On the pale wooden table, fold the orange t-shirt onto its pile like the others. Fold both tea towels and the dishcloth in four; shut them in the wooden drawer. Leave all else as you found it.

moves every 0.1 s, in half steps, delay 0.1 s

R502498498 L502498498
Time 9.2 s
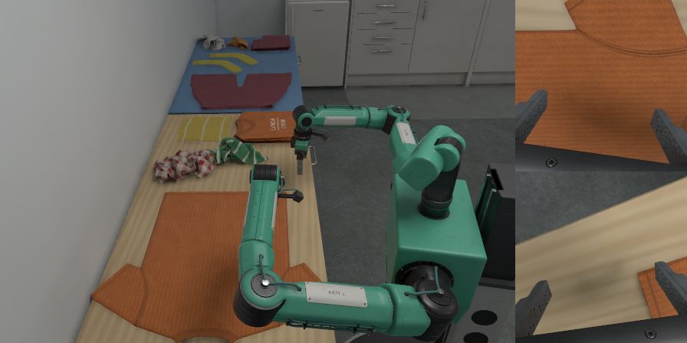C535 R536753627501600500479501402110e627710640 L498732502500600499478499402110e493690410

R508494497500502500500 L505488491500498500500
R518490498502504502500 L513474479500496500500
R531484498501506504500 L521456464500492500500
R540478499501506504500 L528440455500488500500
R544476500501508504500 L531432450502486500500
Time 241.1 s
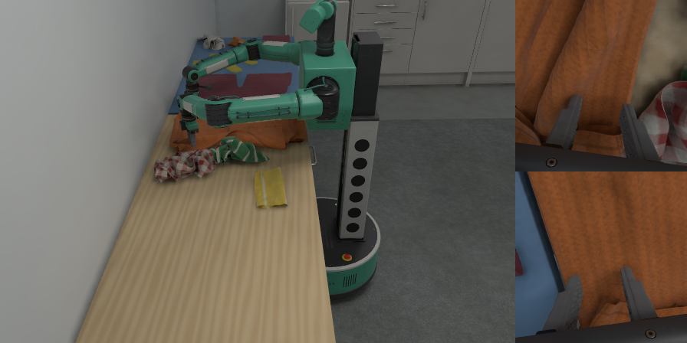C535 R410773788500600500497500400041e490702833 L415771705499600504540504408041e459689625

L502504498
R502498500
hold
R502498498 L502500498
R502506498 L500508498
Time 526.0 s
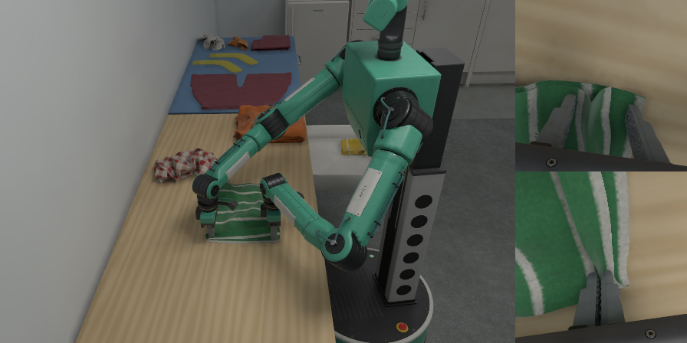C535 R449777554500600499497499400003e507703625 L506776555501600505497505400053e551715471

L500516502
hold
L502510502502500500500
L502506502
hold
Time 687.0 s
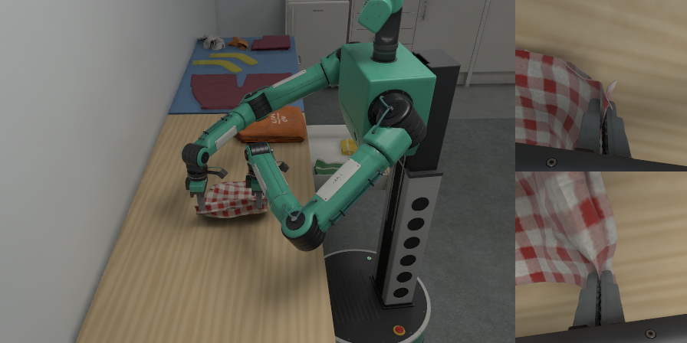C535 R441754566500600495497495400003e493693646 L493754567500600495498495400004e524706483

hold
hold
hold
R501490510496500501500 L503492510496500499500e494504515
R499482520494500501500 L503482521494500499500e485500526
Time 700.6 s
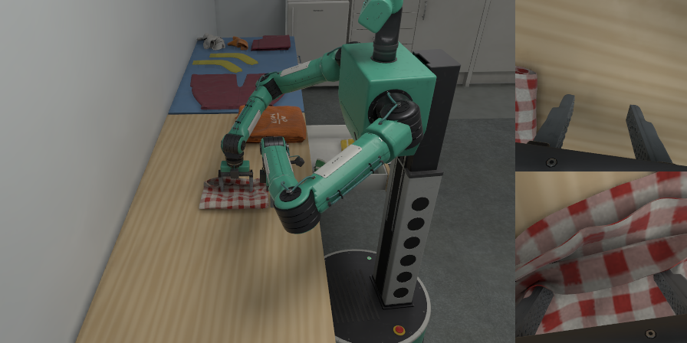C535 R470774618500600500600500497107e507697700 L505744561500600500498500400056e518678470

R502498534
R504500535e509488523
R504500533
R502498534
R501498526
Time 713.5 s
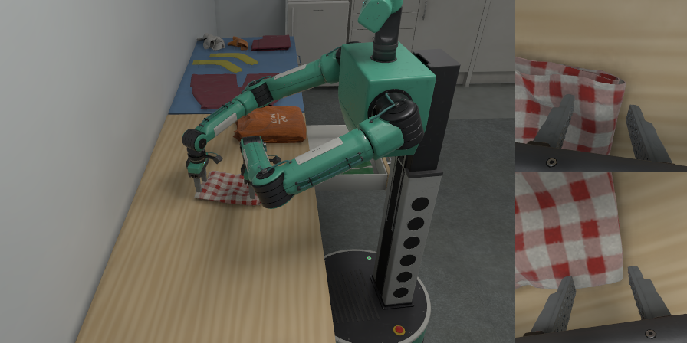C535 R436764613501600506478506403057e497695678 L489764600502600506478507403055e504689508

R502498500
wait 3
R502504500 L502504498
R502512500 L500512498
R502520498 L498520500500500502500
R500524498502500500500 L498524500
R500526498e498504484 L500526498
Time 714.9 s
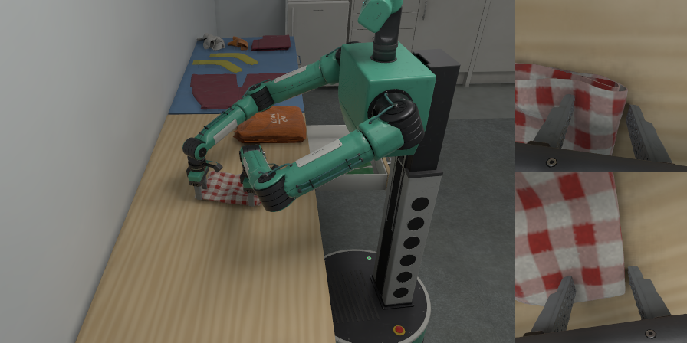C535 R435773613501600506478507403057e497697675 L487774600501600506477506403055e506693509

hold
R502502500 L502502500
R502510500 L502510500
R502516500 L502516500
R502516500500502500500 L502514500
R502512498 L502510500
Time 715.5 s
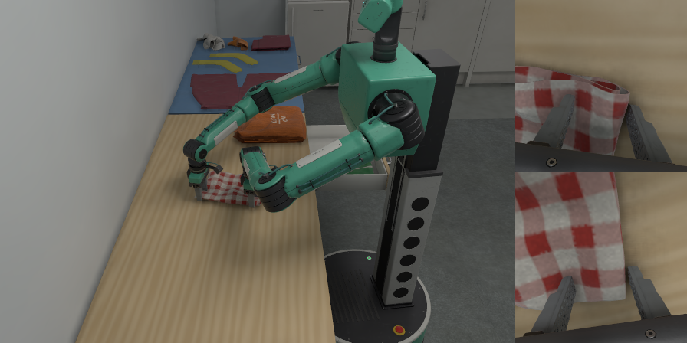C535 R435776613501600507478507403057e498699674 L487776600501600506478506403055e506694510

R502506498500500500500 L502508500
R502504500
hold
L502504498
hold
L502504498500500500503
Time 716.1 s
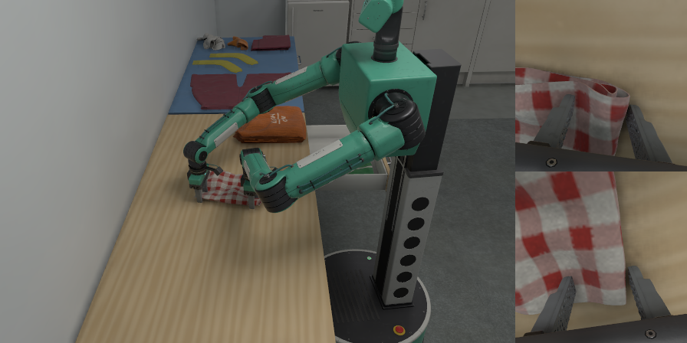C535 R435777613501600506478506403056e498699674 L487777600501600506478506403055e506695510

L502504498500500500503
hold
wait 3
R504504501500500500495 L502504500500500500493
hold
R504502502500500500492 L502502500500500500493
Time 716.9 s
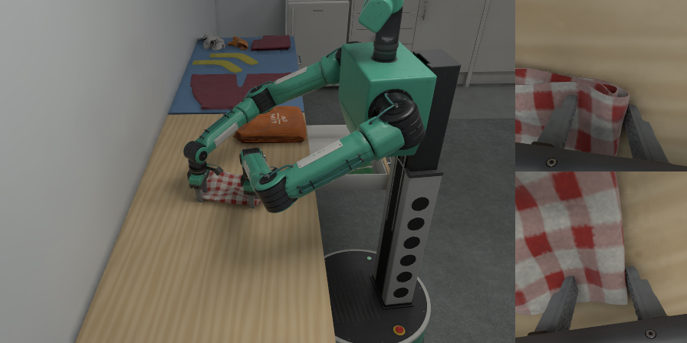C535 R435777613501600506478506403052e498699674 L488777600501600507478507403051e506695510

R503502504 L502502502
R503502504500500500494 L504504502498500502492
R503504504 L504502502
R503504504500500500493 L502504500498500500494
R503502504 L504504502500500500500
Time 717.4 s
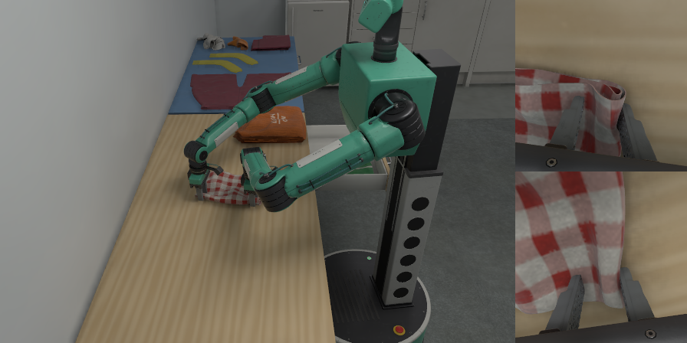C535 R435777614501600507478507403032e498699675 L488777601501600506477506403031e506695511

R503502504500500500493 L504504502500500500493
R503504504 L502504502
R503504504500500498493 L502504502500500500493
R503502506 L504502502
R503504506500500500493 L504504502498500500492
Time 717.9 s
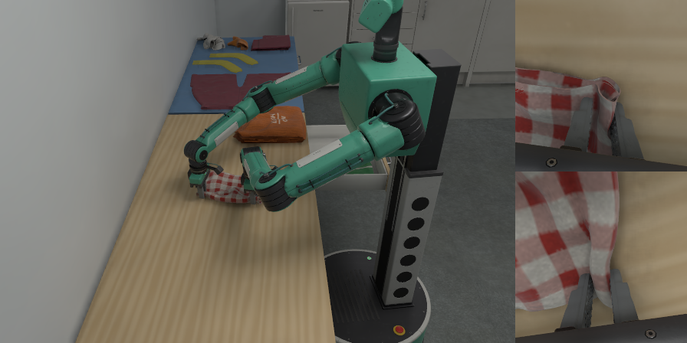C535 R436777614502600507478507403019e498699675 L488776602501600507477507403019e506695511

R503504506 L503504504
R505504507500500500493 L505504505500500500494
R503504508
R503504508500500500494 L504506501
R503504506500500500494 L504504501
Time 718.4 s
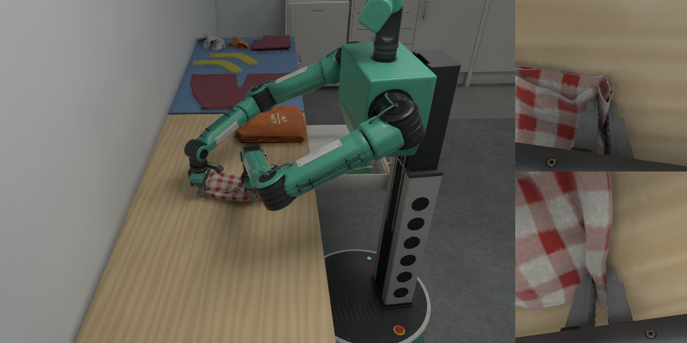C535 R436776615501600506478506403009e499699676 L488776603501600507477507403007e506695512

hold
R503508504
R503506504
R501504504
hold
L504502501
R503504504
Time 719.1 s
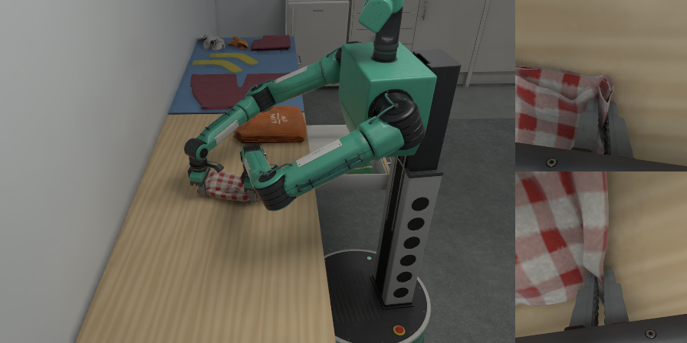C535 R436776615501600506478506403007e499699677 L488776603501600507477507403007e506695512

L504504499
R502504502
R502504502
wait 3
R502502502
hold
hold
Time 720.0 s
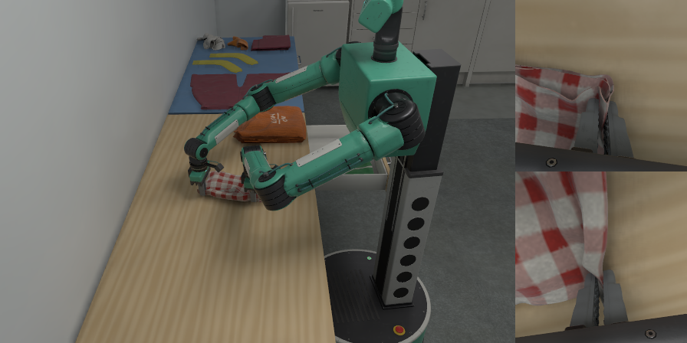C535 R436775615502600506478506403006e499699677 L488776603501600507477507403007e506695512

R502504502
R502504502500500500490
hold
R502502500
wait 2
R502504498
R502502498
hold
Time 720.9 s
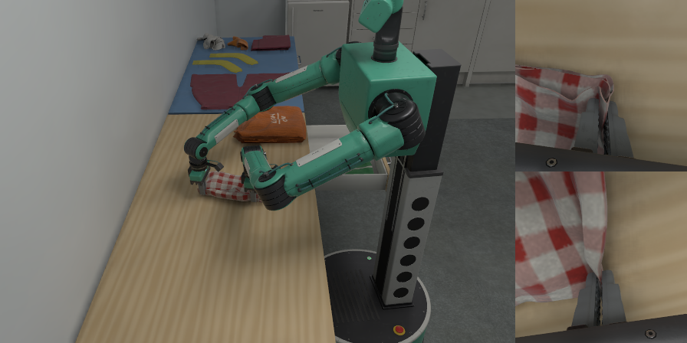C535 R436775616502600506478507403004e498699677 L488776603501600507477507403007e506695512

hold
hold
L504502499
hold
L504504499
hold
hold
hold
hold
hold
hold
hold
hold
hold
hold
R502502500
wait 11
R502498500 L504498501
R502492500 L506490501
R502484502 L506484503
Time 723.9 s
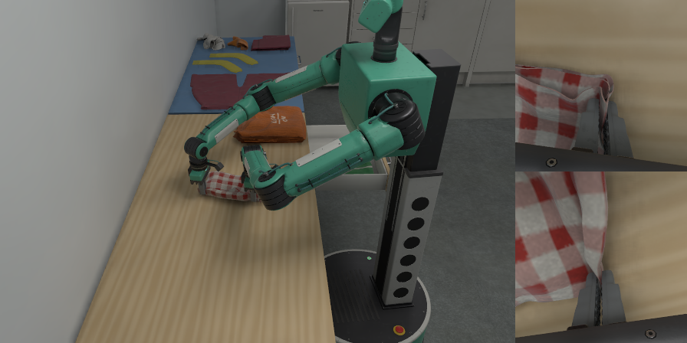C535 R436774616502600506478506403004e499699678 L488775603501600507477507403006e506694512

R501478504 L504478502
R503474504 L503474504
R503474504 L503472504500500500495
R503474504 L503474504
R503476504 L504474502
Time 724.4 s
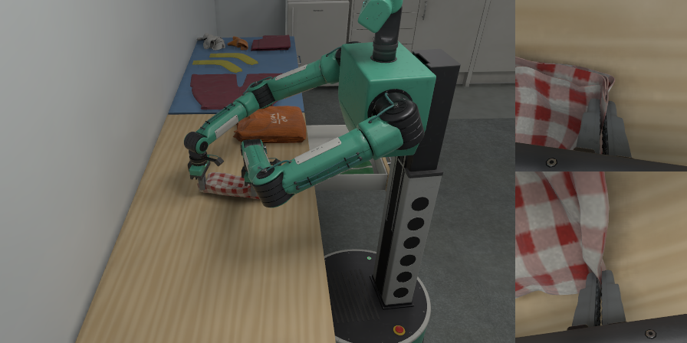C535 R436769617502600506478506403004e498697680 L488769605501600506477506403004e505692512

R504480502 L504478502
R504486501 L502486502
R502490500 L502492500
hold
L502498498
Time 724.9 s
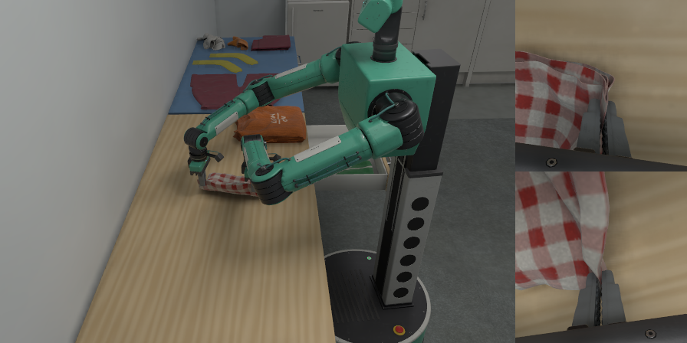C535 R437765618502600506478506403004e498695682 L489765605501600506477506403004e504690513

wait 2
R504490501 L504490502
R505478505 L505478507
R505466509 L507468509
R507460511 L507460511
R507458511 L506458513
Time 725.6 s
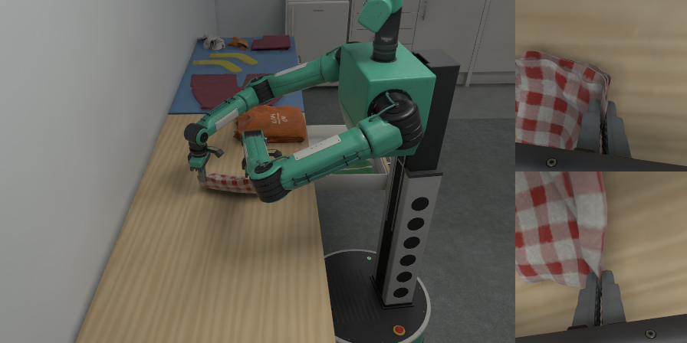C535 R437760619502600506478506403004e498694684 L489761607501600506477506403004e503688513

R507458511 L507458511
R507458511e496478514 L507458511
R507458509 L506456513
R507458509 L508458513500498498500
R507458509 L508458513
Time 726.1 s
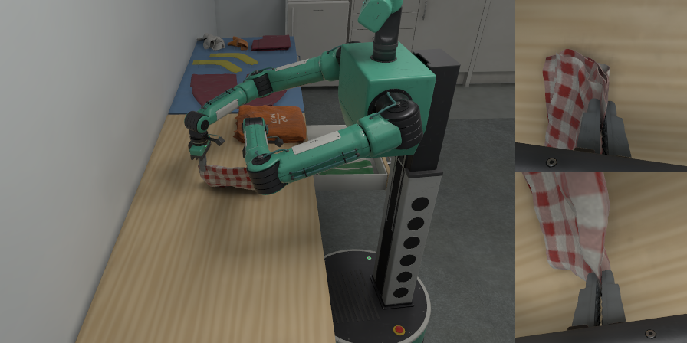C535 R438750622502600506478506403004e498689689 L491750611501600506478506403004e501682515

R505456511502498500500 L506458513
R507458511 L507458511500498500500
R507456509502498500500 L507456511
R507456507 L508458513502498500500
R508456503500496500500 L511458511502496500500
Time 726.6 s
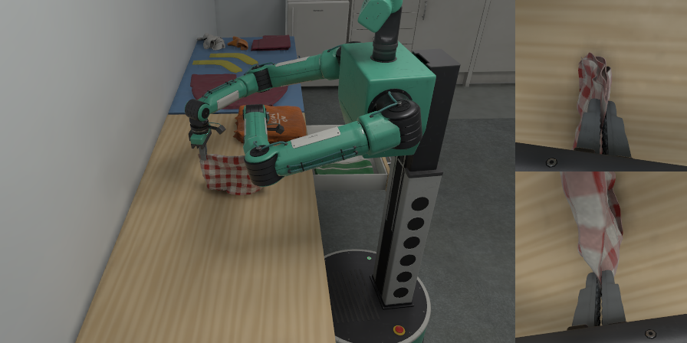C535 R440738625501600507479507402004e498685693 L492738614502600506479506402004e499677518

R510458497500492500500 L511458507502492500500
R512462487502490500500 L514460502500490500500
R515466476502488500500 L520466499500488500500
R519474466500486500500e488486484 L523476495500486500500
R521482462500486500500 L524484489500486500500
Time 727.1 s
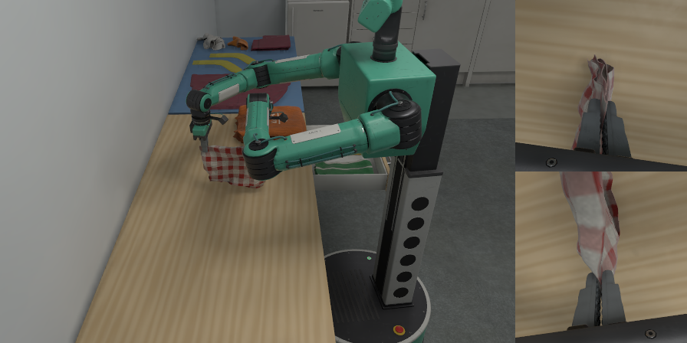C535 R442729622501600507487508401004e497681693 L495729616501600507488507401004e498672519

R521490460500488500500 L522490483500488500500
R521494460500490500500 L523492481500490500500
R518496468500492500500 L518496484500492500500
R513496479 L512498487
R507498489500498500500 L509498493
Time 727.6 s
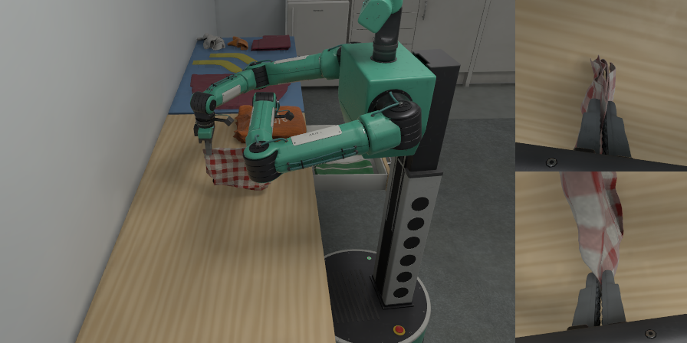C535 R447727613500600507496507400004e495680689 L500727612500600507497507400004e498672516

L504498497
hold
hold
hold
L502498498502498500500 B499499500
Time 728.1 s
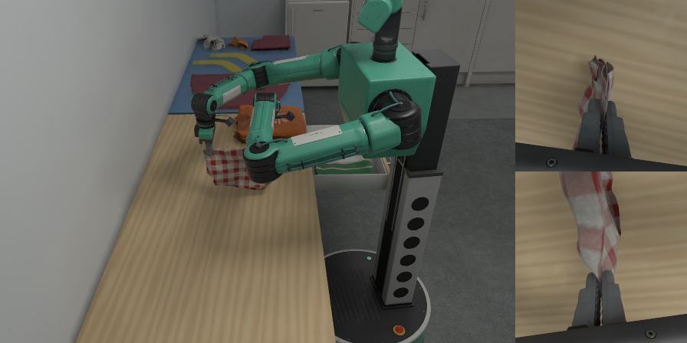C535 R447727613500600507497507400004e494680688 L501727612500600507497507400004e498672515

B494496500
B488492500
B482488500
B476485500
B469481500
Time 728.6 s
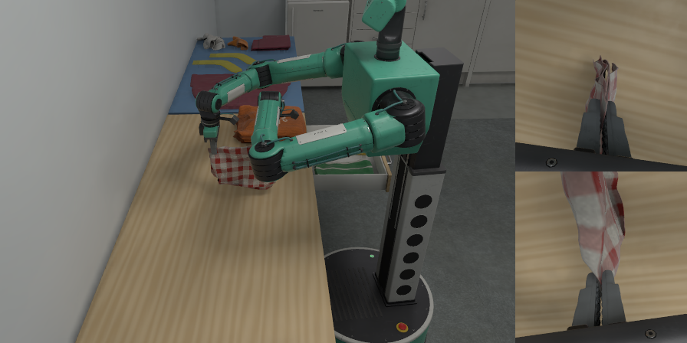C535 R452727617500600507497507400004e499680692 L506727616500600507498507400004e502672518

B464477500
B460474501
B455471501
B451468500
B448466500
